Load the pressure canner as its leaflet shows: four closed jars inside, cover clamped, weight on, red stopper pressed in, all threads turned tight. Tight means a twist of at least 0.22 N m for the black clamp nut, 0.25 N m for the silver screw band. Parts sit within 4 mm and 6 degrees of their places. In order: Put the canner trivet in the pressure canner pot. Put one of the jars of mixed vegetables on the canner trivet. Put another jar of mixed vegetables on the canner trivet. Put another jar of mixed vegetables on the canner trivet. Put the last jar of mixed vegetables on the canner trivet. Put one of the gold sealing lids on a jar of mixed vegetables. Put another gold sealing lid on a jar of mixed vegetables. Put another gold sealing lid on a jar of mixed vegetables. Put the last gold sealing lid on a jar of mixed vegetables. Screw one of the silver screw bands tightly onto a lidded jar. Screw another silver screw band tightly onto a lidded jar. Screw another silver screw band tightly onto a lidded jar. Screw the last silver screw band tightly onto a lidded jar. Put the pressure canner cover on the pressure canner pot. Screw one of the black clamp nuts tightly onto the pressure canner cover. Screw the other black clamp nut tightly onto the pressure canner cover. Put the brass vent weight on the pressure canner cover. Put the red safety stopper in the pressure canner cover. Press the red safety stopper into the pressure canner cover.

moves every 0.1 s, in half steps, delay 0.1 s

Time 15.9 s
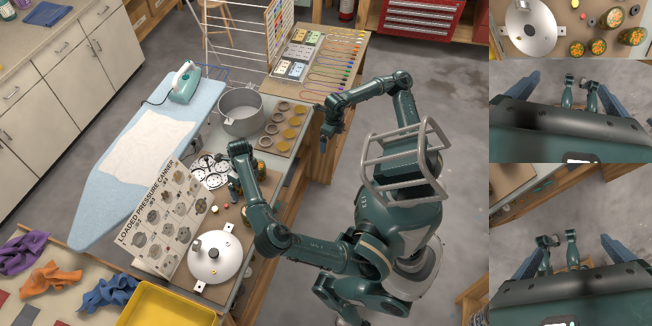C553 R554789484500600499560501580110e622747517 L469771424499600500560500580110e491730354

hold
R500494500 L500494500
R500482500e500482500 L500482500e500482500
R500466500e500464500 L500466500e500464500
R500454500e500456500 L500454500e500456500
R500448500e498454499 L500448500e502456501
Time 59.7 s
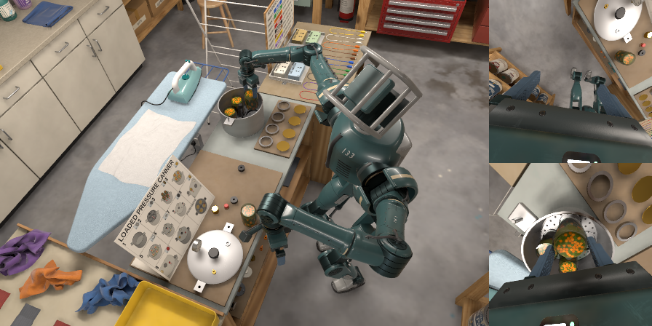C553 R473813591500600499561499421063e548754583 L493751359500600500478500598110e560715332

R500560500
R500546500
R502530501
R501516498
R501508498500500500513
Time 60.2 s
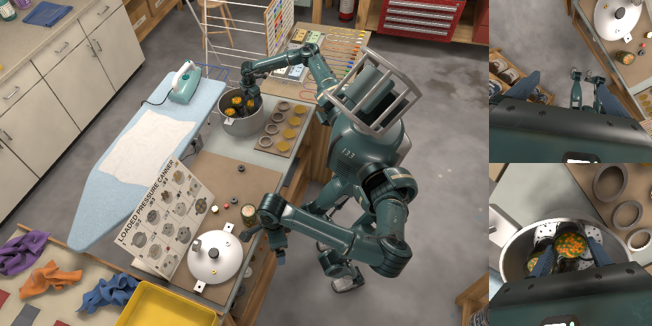C553 R473828591500600499561499421063e546754583 L493751359500600500478500598110e560715332

hold
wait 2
R500500500
hold
hold
R498474499
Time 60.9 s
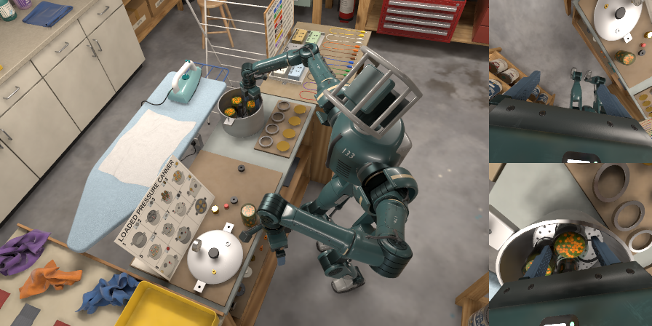C553 R473829591500600499561499421076e545754583 L493751359500600500478500598110e560715332

R498446492500500500508
R498430468
R498428442
R495452417
R494480400
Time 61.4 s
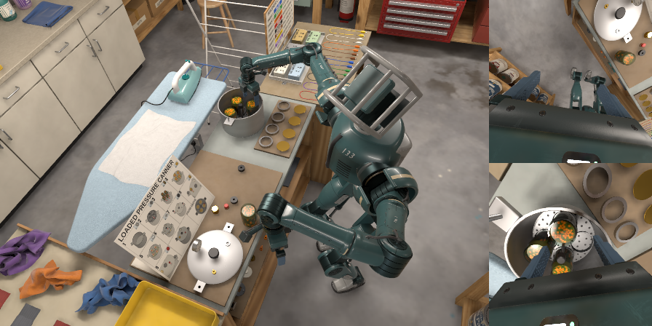C553 R473815584500600499561499421084e548754583 L493751359500600500478500598110e560715332

R495494391
R495498391
R495500391
R495500391
R495498391
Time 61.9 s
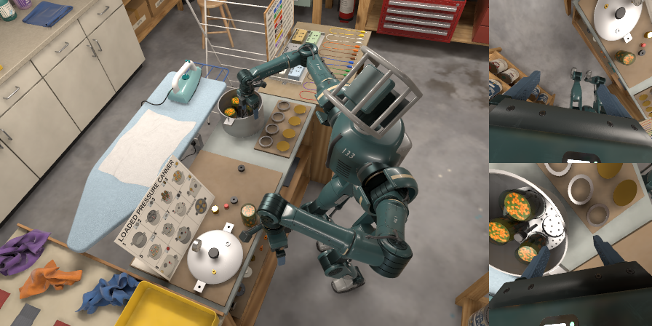C553 R471813556500600500561500421084e542754582 L493751359500600500478500598110e560715332

R494498393499500502500
R496500394e441496477 Le500500500
R494500393
R494496393
R495500391
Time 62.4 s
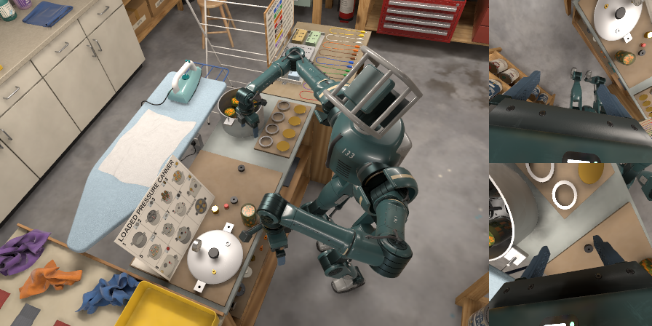C553 R470812526500600500561500421084e526754577 L493751359500600500478500598110e560715332

R495500391
R494500393
R494498393
R494498393e429496432
R494500393e433494425
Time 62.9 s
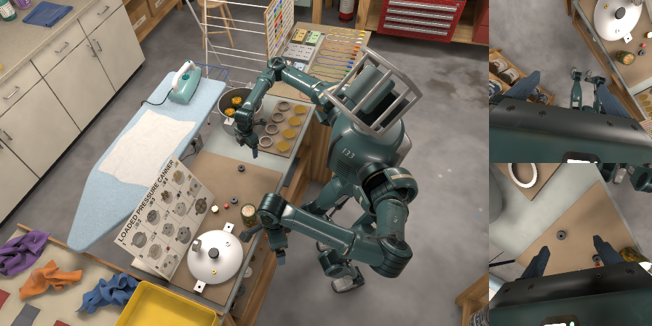C553 R469812496500600500561500421084e505754562 L493751359500600500478500598110e560715332

R494500393e440496418
R495500391e446498417
R494498393
R494498393
R494498393
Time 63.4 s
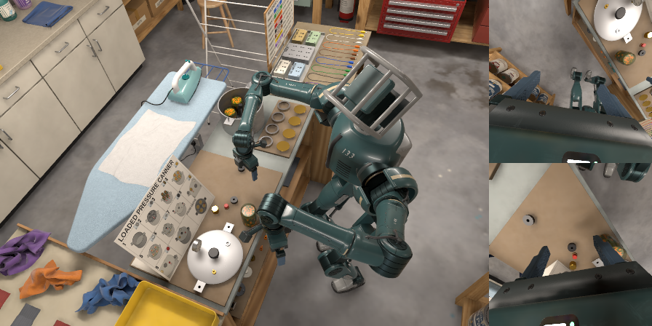C553 R467812466500600500561500421084e489753539 L493751359500600500478500598110e560715332

R494498393
R494502393499500502500
R495516405
R495532424
R496540457
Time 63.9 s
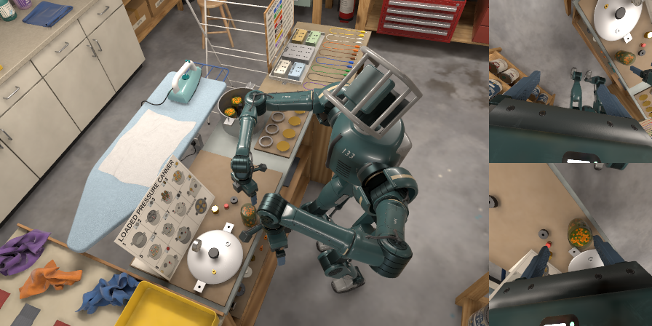C553 R466813437500600500561500421084e482754511 L493751359500600500478500598110e560715332

R500536486
R500522500
R499508502
hold
hold
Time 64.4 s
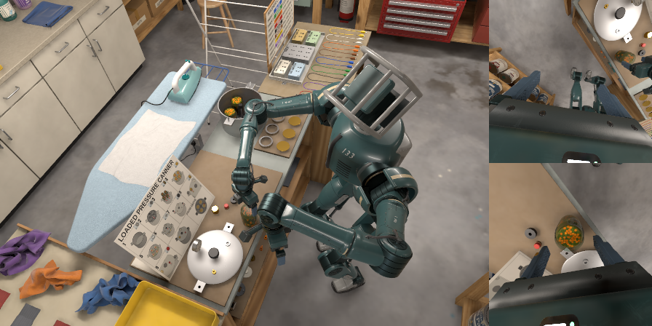C553 R466820432500600500561500421084e482758506 L493751359500600500478500598110e560715332

hold
R499522502
R501544503
R501548503
R499538502
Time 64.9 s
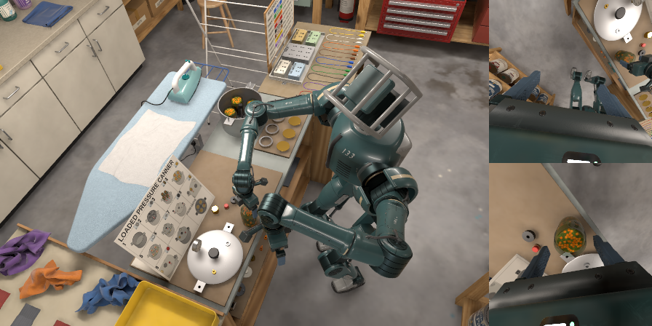C553 R466826432500600500561500421084e483761506 L493751359500600500478500598110e560715332

R500522500
hold
R500500500
R500500500500500500470
hold
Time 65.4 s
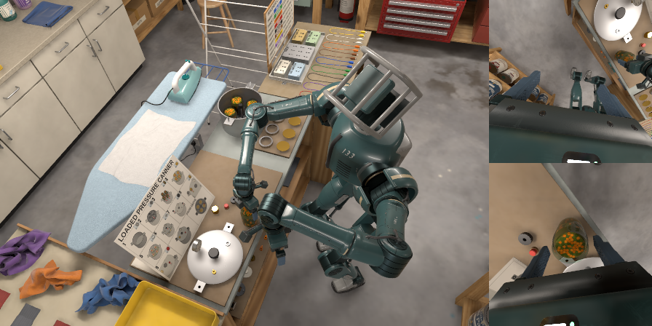C553 R466830432500600500561500421084e483763505 L493751359500600500478500598110e560715332

hold
hold
hold
hold
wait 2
R499476502500496500500
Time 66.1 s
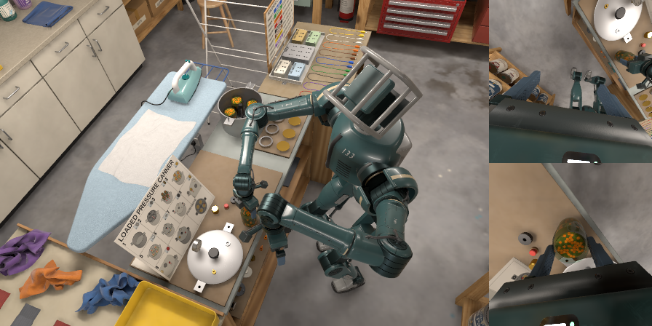C553 R466830432500600500561500421063e483763505 L493751359500600500478500598110e560715332

R500452507500490500500
R499438535500484500500
R500440568500480500500
R499452589500478500500
R501468597500480500500e515474594
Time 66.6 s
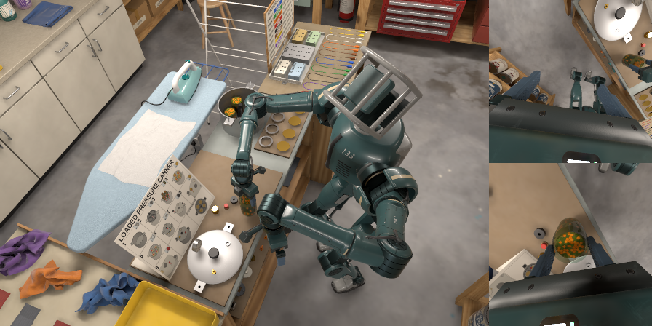C553 R466818442500600499571500430063e483758514 L493751359500600500478500598110e560715332

R500474599500480500500
R499474600500480500500
R499474600501480498500
R500474602501480498500
R501472600500480500500
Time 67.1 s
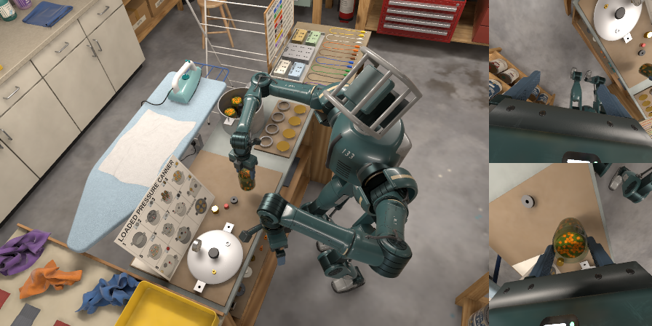C553 R465811470500600499583499445063e489753539 L493751359500600500478500598110e560715332

R500474599500480500500
R499474600500480500500
R499474600500480500500
R500474599503482499500
R500474599503482499500e559490553
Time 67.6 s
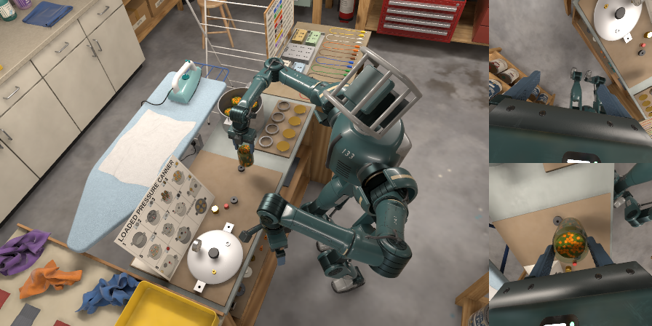C553 R465804498500600499592499462063e504752561 L493751359500600500478500598110e560715332

R500474599500480500500
R499472600500480500500
R499474600500480500500
R498474598500480500500
R500474599503480499500
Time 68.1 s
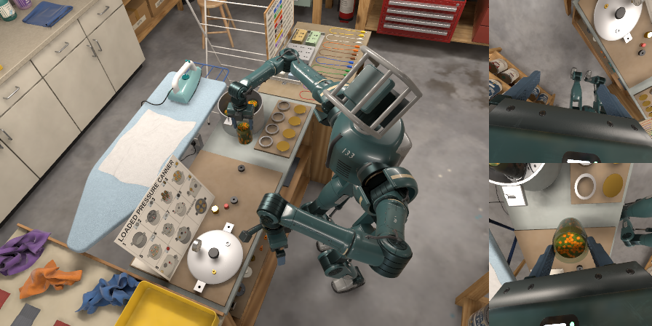C553 R465798525500600499598500479063e520751574 L493751359500600500478500598110e560715332

R500472599502480501500
R499472600500480500500
R499474600500480500500
R499474600500480500500
R498478598501480498500
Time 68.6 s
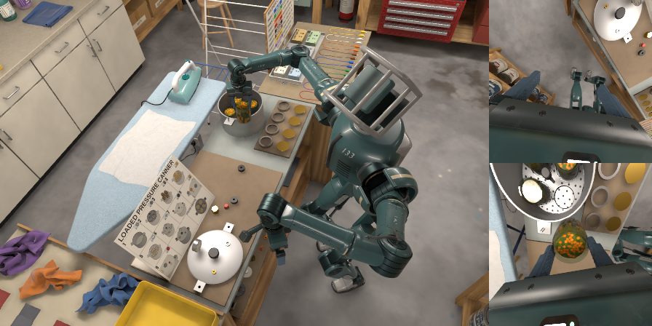C553 R464791553500600499600500498063e532752579 L493751359500600500478500598110e560715332

R500500587503482499500
R501524571502484501500
R500534542
R500530514
R500518500
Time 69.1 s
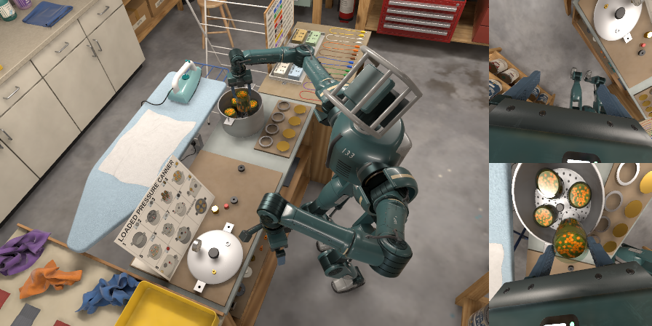C553 R464795571500600499599500511063e538753581 L493751359500600500478500598110e560715332

R499504497500498500500
hold
hold
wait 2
R500516500
R501538498
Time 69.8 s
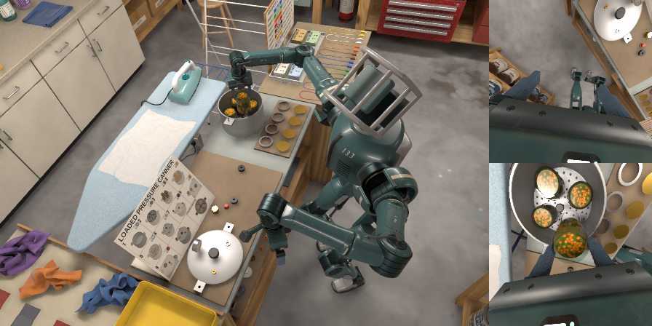C553 R464797571500600499599500512063e538753581 L493751359500600500478500598110e560715332

R501558498
R501568498
R502572501
R502570501
R501568498
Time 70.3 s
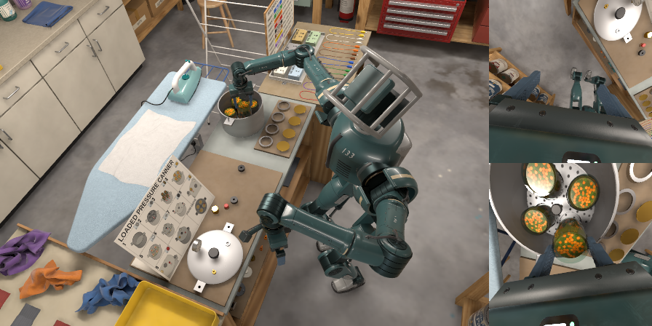C553 R464813571500600499599500511063e539754581 L493751359500600500478500598110e560715332

R501562498
R500548500
R500530500
R501516498
R500508500500500500513
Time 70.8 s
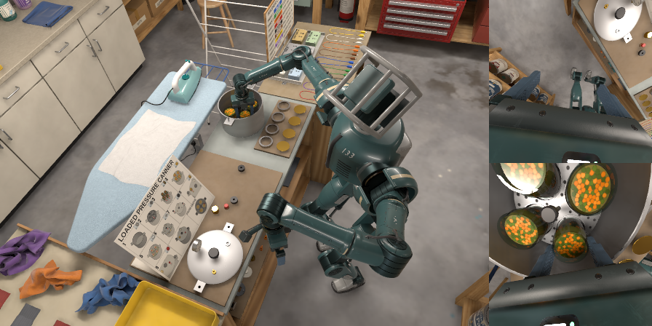C553 R464828571500600499599500511063e537755581 L493751359500600500478500598110e560715332

hold
hold
hold
hold
hold
R500472500
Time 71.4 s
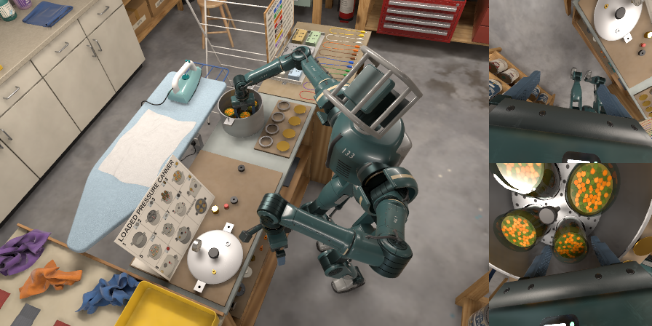C553 R464830571500600499599500511076e536755581 L493751359500600500478500598110e560715332

R500442500
R503416499
R512408496500500500506
R543436484
R577476475
